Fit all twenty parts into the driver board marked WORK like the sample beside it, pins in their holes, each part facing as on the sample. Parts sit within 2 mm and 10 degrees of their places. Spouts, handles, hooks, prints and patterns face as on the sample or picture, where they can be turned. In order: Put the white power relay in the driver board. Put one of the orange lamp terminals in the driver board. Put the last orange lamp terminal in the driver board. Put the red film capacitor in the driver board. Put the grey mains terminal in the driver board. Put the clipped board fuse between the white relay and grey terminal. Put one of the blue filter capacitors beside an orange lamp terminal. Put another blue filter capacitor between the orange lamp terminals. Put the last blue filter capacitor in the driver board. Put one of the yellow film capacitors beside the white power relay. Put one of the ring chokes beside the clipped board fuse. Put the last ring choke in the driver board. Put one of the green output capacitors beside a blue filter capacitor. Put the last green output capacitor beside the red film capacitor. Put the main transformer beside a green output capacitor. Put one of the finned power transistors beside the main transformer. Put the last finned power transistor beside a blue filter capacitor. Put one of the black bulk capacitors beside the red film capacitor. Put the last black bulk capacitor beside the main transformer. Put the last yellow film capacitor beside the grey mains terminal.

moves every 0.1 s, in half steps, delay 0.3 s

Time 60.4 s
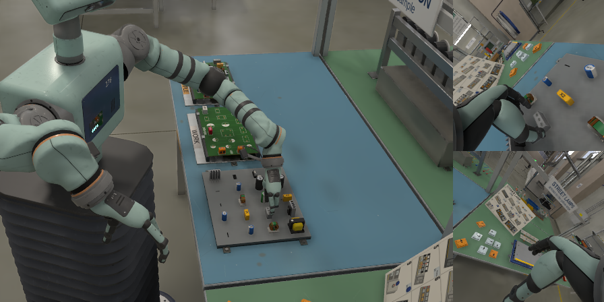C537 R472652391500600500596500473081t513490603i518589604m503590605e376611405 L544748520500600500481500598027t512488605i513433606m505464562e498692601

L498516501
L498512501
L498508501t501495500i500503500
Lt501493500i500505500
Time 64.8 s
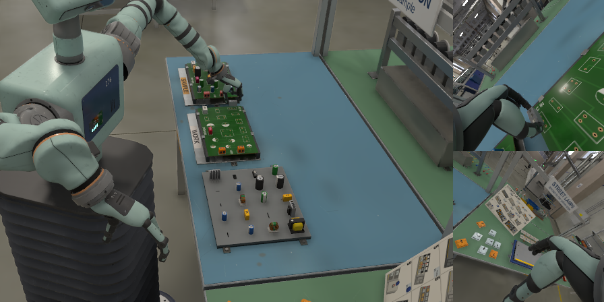C537 R472652392500600500596500473081t513490603i518589604m503590605e376611405 L518745660500600500401500483016t513480605i513440606m505464555e445649651

L496502498500496500500
L496508498500494500500
L497508500
L497504500
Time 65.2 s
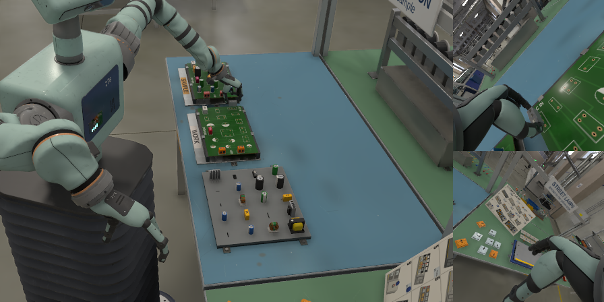C537 R472652392500600500596500473081t513490603i518589604m503590605e376611405 L518745660500600500401500483016t513480605i513440606m505464555e445649651

L500502500
hold
L500500500
L497502500
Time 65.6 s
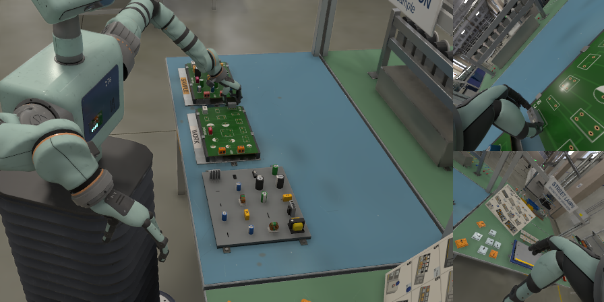C537 R472652392500600500596500473081t513490603i518589604m503590605e376611405 L518747660500600500402500481016t513480605i513440606m505464555e442653652

L497504500
L499502498
hold
hold
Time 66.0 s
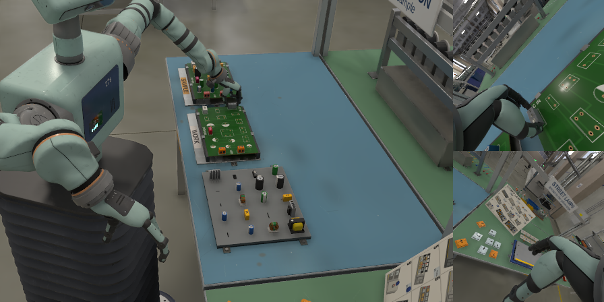C537 R472652392500600500596500473081t513490603i518589604m503590605e376611405 L518748660500600500402500481016t513480605i513440606m505464555e443653652

Lt501495499i500506499m500499500
Lt500498500i500502500m500499500
Lt500501500i500499500m500501500
Lt500501500i500499500m500501500
Lt500502500i500498500
Lt500503500i500498500
Lt500506500i500494500m500500501
Li500496500m500500504
R499498498 Lm500500505
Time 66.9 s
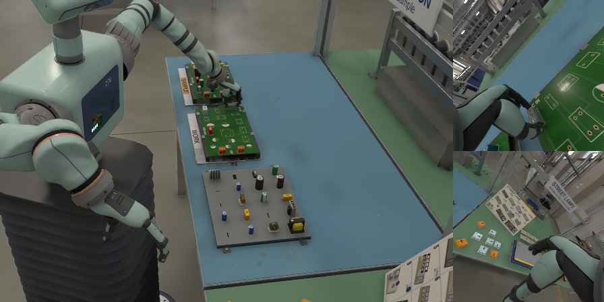C537 R472652392500600500596500473081t513490603i518589604m503590605e376611405 L518749660500600500402500481019t512482605i513438606m505464555e442654652

Li500500499m500499505
L500494500
L498482501
L499468496m500500501
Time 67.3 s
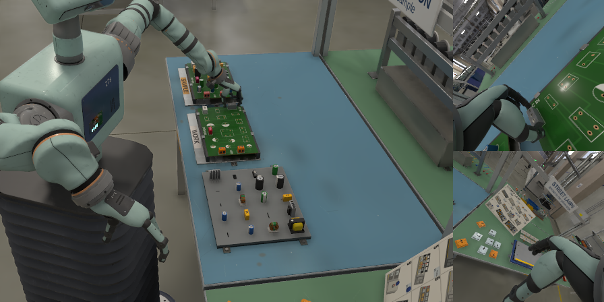C537 R472652391500600500596500473081t513490603i518589604m503590605e376611405 L518749660500600500402500481026t512487605i513433606m505464559e442654652

L504466469500504500500m500500501
L510470440500512500500t500498499
L515480414500532500500t500494499i500504500m500500499
L521488394500550500500t500499500i500502501m500500501
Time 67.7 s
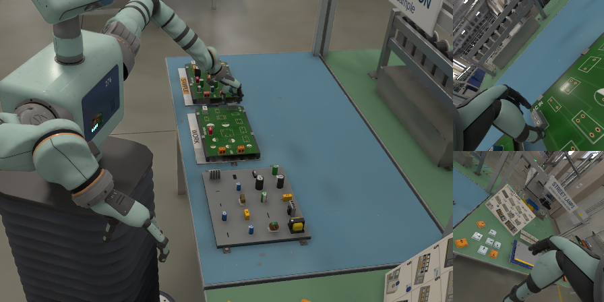C537 R472652392500600500596500473081t513490603i518589604m503590605e376611405 L518745659500600500402500481026t512487605i513434605m505463562e442651652

L520496400500554500500t500497500i500503500m500501500
L517498412498550501500t500502500i500499500m500500501
L516498421498544501500
L510496440500534500500
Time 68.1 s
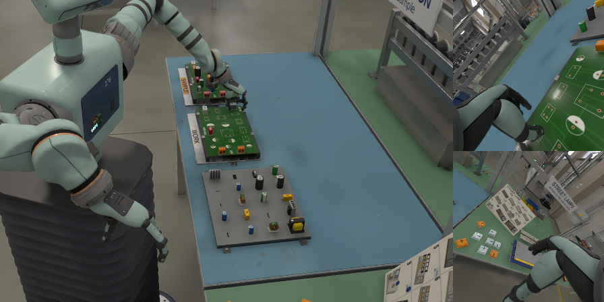C537 R471652391500600500596500473081t513490603i518589604m503590605e376611405 L521742642500600500400500503022t512484604i513436605m505463562e446647651

L504494462500522500500
L501494472498516501500
Re499500498 L502496473498516501500e532484486
L502496473500516500500e530486487
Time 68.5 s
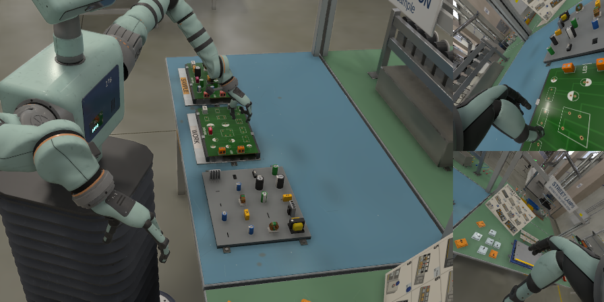C537 R472653391500600500596500473081t513490603i518589604m503590605e376611405 L525742624500600501407500537024t512486604i513435605m505463563e458643648

L503496470500516500500e526488488
L503498470498516501500e530494487
L503498470498516501500
L504498462501522502500
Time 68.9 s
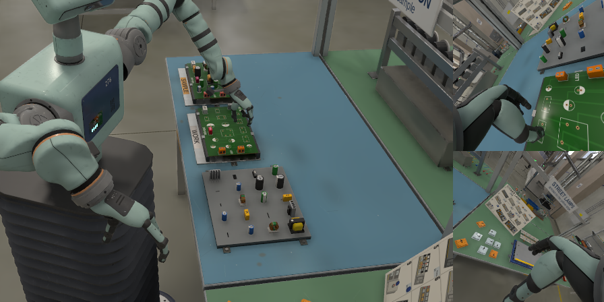C537 R472652391500600500596500473081t513490603i518589604m503590605e376611405 L526742619500600500412500547024t512486604i513435605m505463563e464640645

L510498433500536500500
L515498406500550500500
L519498393501560502500e581500452
L523496385501566502500e588496437
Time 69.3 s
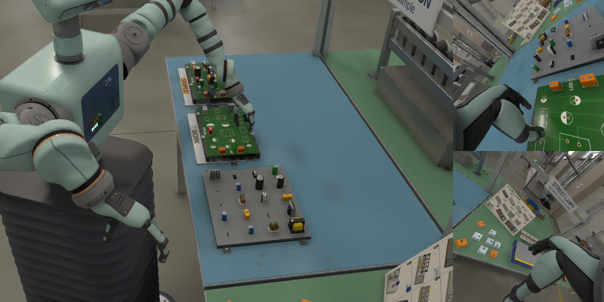C537 R472652391500600500596500473081t513490603i518589604m503590605e376611405 L527742612500600500418500558024t512486604i513435605m505463563e470638642

L522500383500566500500e592504426
L521504389500562500500
L516510405500544500500
L509526428500524500500
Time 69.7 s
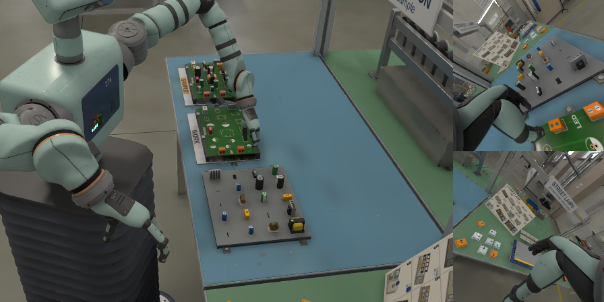C537 R472652391500600500596500473081t513490603i518589604m503590605e376611405 L531742589499600500451500587024t512486604i513435605m505463563e487638632

L505524456499510498500
L501522482
L500512497
L498504501
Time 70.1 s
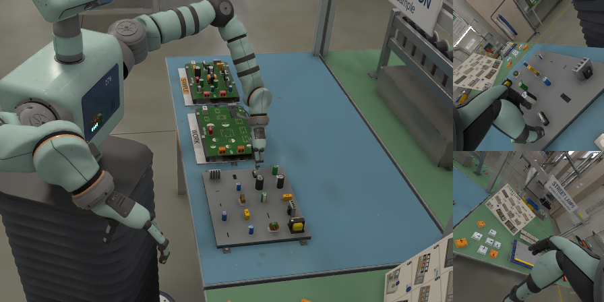C537 R472653391500600500596500473081t513490603i518589604m503590605e376611405 L536745568499600501483499598024t512486604i513435605m505463563e502641617

hold
hold
L498504501500498500500
L498512501
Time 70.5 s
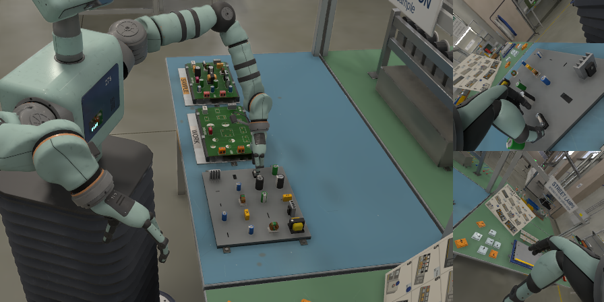C537 R472652391500600500596500473081t513490603i518589604m503590605e376611405 L536749566500600500484500599024t512486604i513435605m505463563e503645615

L498518501
L498518501
L498514501
L500508500t500497500i500502500
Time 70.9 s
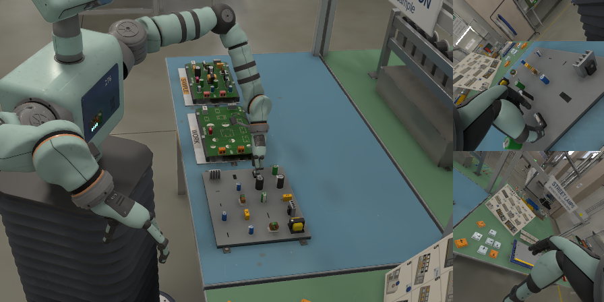C537 R472653391500600500596500473081t513490603i518589604m503590605e376611405 L536751566500600500483500599024t512486604i513435605m505463563e504646615

Lt500495500i500505500
L497498500
Lt500496500i500505500
Lt500496500i500505500
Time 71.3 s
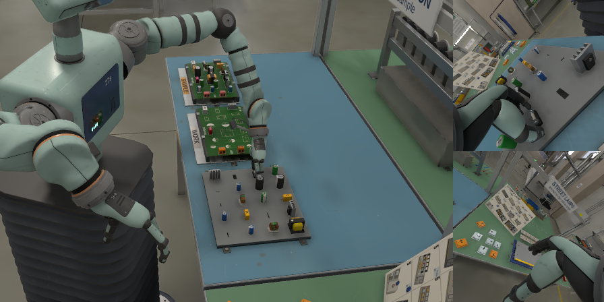C537 R472652391500600500596500473081t513490603i518589604m503590605e376611405 L536754566500600500483500599023t512485604i513436605m505463563e504650615

Li500505500
Lt500496500i500505500
Lt500499500i500501500
Lt501495499i501505499m500500498
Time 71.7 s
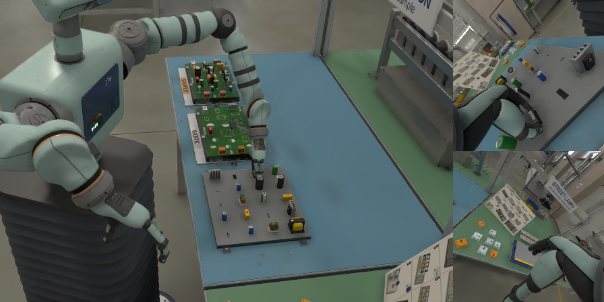C537 R472652391500600500596500473081t513490603i518589604m503590605e376611405 L536754566500600500483500599016t512481604i513441605m505463563e504650615

Lt501494499m500500497
L498496501t501493498i501507498
L498482501m500500497
L498466504t500494499m500500497
L493448518
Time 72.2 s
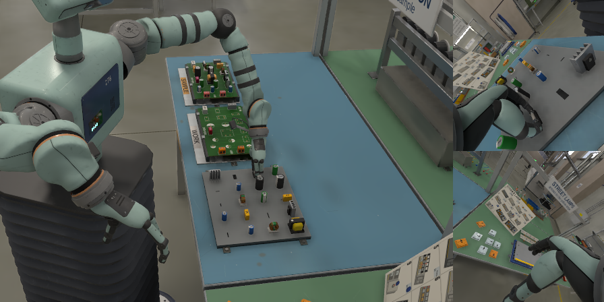C537 R472652391500600500596500473081t513490603i518589604m503590605e376611405 L536754566500600500483500599013t513479604i513443605m505463561e504650615

L485436536m500500497
L472446569
L462466599e432484573
L458484614498500501500e420506580
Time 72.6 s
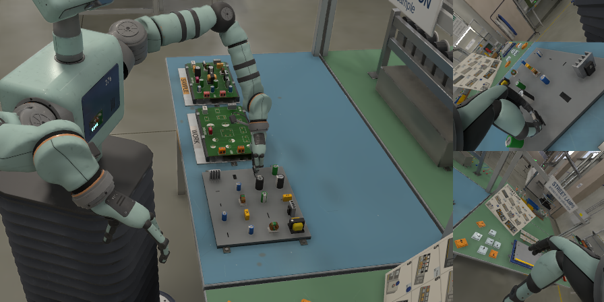C537 R472653391500600500596500473081t513490603i518589604m503590605e376611405 L536748567500600500483500598011t513478604i513445605m505463558e502644617

L457494622e420504567
L457498622
L457498620
L456498618
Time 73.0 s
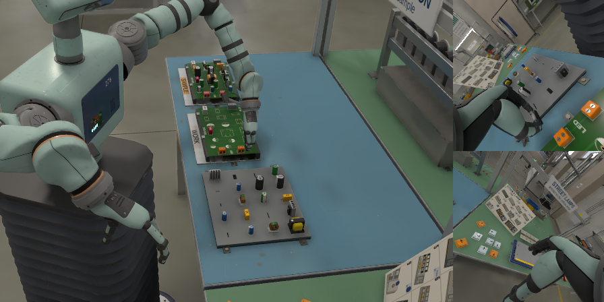C537 R472653391500600500596500473081t513490603i518589604m503590605e376611405 L529740586500600500483500598011t512478604i513445605m506463556e489638631

L456498618
L456498618
L456498618
L458502614
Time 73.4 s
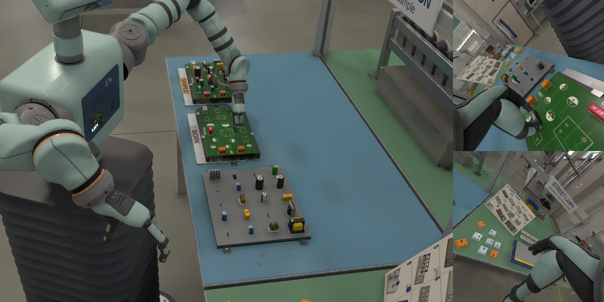C537 R472652391500600500596500473081t513490603i518589604m503590605e376611405 L519740613500600499483501598011t512478604i513445605m506463556e475638640

L461506607
L468514587
L475522564
L485524536
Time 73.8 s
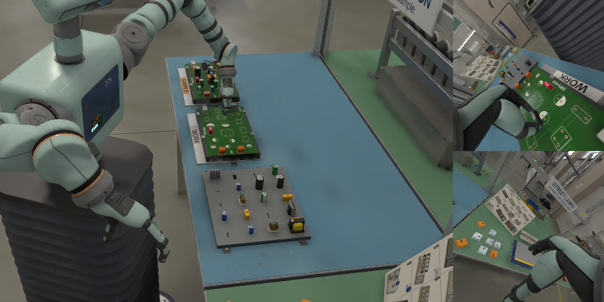C537 R472652391500600500596500473081t513490603i518589604m503590605e376611405 L510740639500600499483501598011t512478604i513445605m506463556e470639643

L492522516
hold
hold
L499496498502500499500
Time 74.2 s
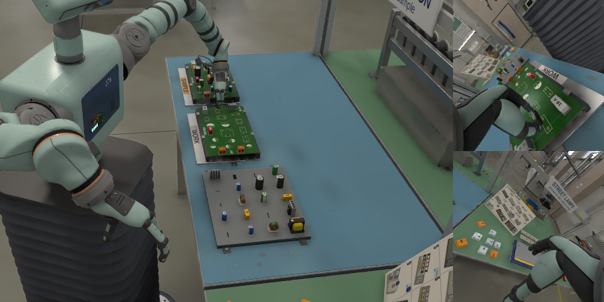C537 R472652392500600500596500473081t513490603i518589604m503590605e376611405 L505744653500600499483501598011t512478604i513445605m506463556e473646642

hold
hold
L499502498
L500506500
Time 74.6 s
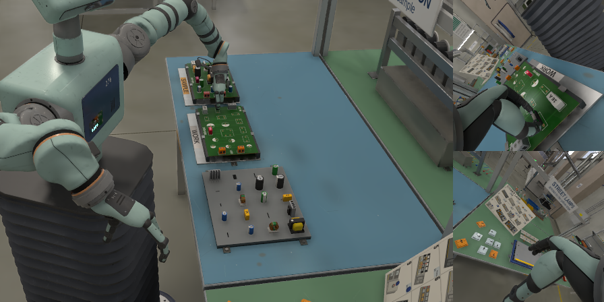C537 R472652391500600500596500473081t513490603i518589604m503590605e376611405 L504746654500600500483500598011t512478604i513445605m506463556e473648642

L500506500
L499502498
L500502497
L500502497
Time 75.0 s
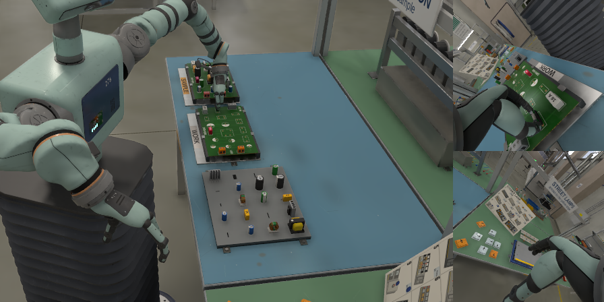C537 R472652391500600500596500473081t513490603i518589604m503590605e376611405 L504747654500600500483500599011t512478604i513445605m506463556e474649642

L499502498
L497500500
L497500500t502494499m500500499
L497502500
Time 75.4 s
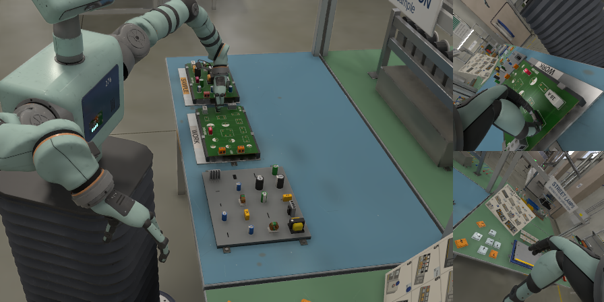C537 R472652391500600500596500473081t513490603i518589604m503590605e376611405 L505749654500600500483500598011t512478604i513445605m506463556e474650642

hold
hold
L500500500
hold
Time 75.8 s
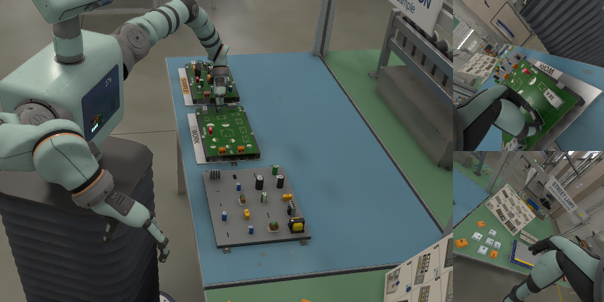C537 R472652391500600500596500473081t513490603i518589604m503590605e376611405 L504749654500600500483500598011t513478604i513445605m506463555e474651642

Lt500496499i500503500
Lt500499500i500501500
Lt500501500i500499500
Lt500501500i500499500
Lt500502500i500498500
Lt500503500i500497500
Lt500506500i500494500m500500501
Lt500506500i500493500m500500504
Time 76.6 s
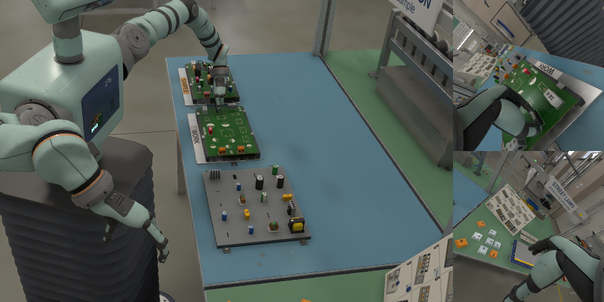C537 R472652391500600500596500473081t513490603i518589604m503590605e376611405 L505749654500600500483500599013t513479604i513444605m506463555e474651642

Lt500504500i500495500m500500505
Lt500501500m500500505
L497494500m500500504
L497480500
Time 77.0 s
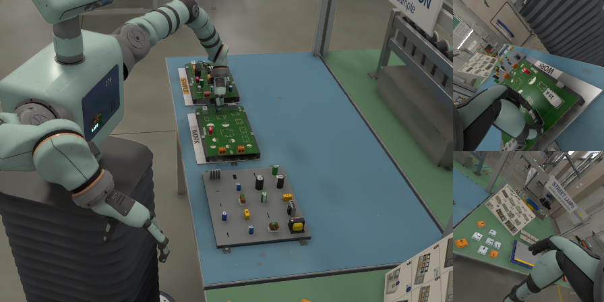C537 R472652392500600500596500473081t513490603i518589604m503590605e376611405 L505750654500600500483500599019t513483605i513440605m506463555e475651642

L499462498
L499440498
L497422500m500500501
L499412498
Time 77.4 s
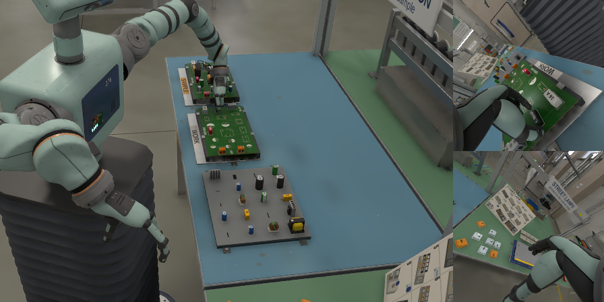C537 R472652392500600500596500473081t513490603i518589604m503590605e376611405 L505748654500600500483500598023t513485604i513436605m506464561e474650642

L499414498
L497432500
L497456500
L500478500
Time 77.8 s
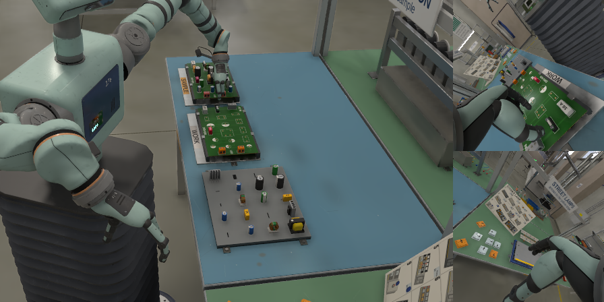C537 R472652392500600500596500473081t513490603i518589604m503590605e376611405 L505733654500600500483500598023t513485604i513436605m506464562e466638644

hold
hold
hold
hold
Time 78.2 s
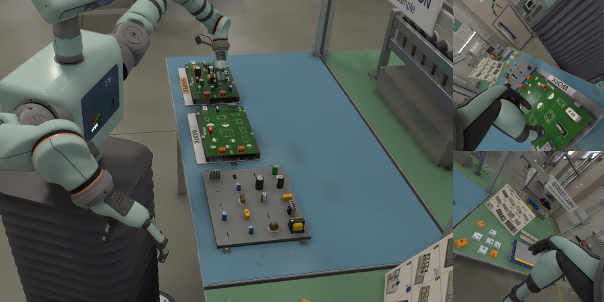C537 R472652391500600500596500473081t513490603i518589604m503590605e376611405 L504723654500600500483500599023t513485604i513436605m506464563e460632645

L504498495
L518504484501502494500
L539512468502502489500
L557518450501500484500
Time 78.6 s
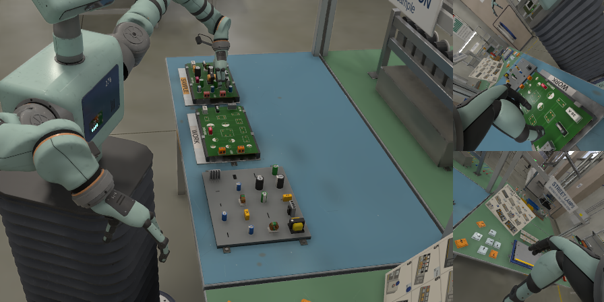C537 R472652392500600500596500473081t513490603i518589604m503590605e376611405 L505723654500600500483500598023t513485604i513436605m506464563e460632645

L574524429500500480500
L587526410499498476500
L595528391495492474500e532526493
L597526372492486473500e531536494
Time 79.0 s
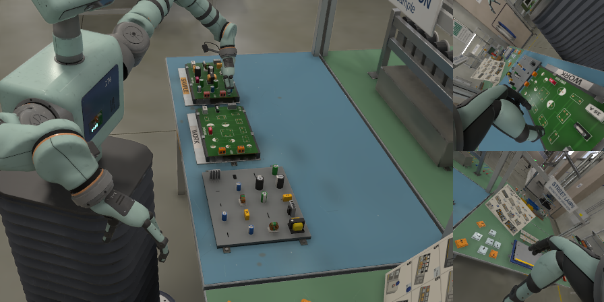C537 R472652392500600500596500473081t513490603i518589604m503590605e376611405 L515727646509600500484501599023t513485604i513436605m506464563e463634644

L589522356489480476500e534542492
L581514344486474478500e533544490
Re500500500 L564506342485468484500e530552490
L545500346481462492500
